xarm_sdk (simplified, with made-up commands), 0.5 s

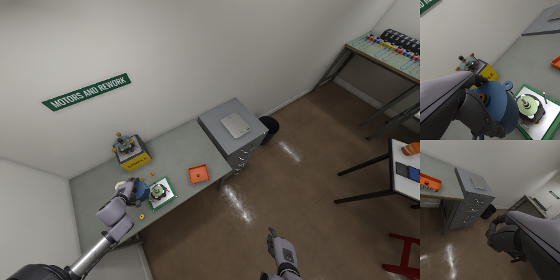R 231 -251 246, 0 -1 -100, 100 0 0, 0, tips 32 78 94, 26 110 121, 5 41 64, -11 37 59, -27 36 54. L 243 429 211, -1 0 -100, -82 -57 1, 96, tips 15 -5 126, 28 -121 117, 5 -122 123, -11 -40 66, -27 -38 60. Base. Camera 223 21 1018, 47 15 -87, 31 -95 0
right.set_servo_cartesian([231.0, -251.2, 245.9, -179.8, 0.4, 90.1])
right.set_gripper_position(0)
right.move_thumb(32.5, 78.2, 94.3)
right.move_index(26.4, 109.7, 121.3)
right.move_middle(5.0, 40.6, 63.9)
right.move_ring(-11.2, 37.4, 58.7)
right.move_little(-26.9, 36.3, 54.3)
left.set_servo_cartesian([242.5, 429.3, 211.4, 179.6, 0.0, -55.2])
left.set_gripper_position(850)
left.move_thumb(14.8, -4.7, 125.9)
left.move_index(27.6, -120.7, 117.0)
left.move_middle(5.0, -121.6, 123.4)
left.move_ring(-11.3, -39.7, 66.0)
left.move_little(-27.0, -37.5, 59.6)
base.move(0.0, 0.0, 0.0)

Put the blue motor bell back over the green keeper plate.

right.set_servo_cartesian([231.2, -251.0, 245.9, -179.8, 0.3, 90.2])
right.move_index(26.8, 109.8, 121.3)
right.move_middle(5.0, 40.1, 64.1)
right.move_ring(-11.1, 37.9, 58.4)
right.move_little(-26.6, 36.3, 54.2)
left.set_servo_cartesian([282.9, 375.0, 198.5, 179.5, 0.1, -67.9])
left.set_gripper_position(768)
left.move_thumb(16.3, -25.2, 125.6)
left.move_index(26.7, -113.5, 120.7)
left.move_middle(5.0, -111.2, 127.0)
left.move_ring(-11.4, -39.7, 66.0)
left.move_little(-27.3, -37.5, 59.6)
